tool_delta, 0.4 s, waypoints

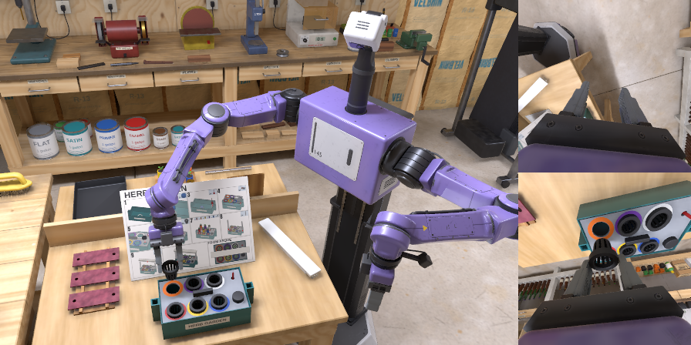R -218 977 873, 11 91 -41, 97 -1 25, 48. L 308 839 677, 0 100 0, -27 0 -96, 54. Base. Camera 1152, 2 59 81, 100 -4 0

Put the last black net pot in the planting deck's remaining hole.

R507500516500500500497 L500500500 B500500500
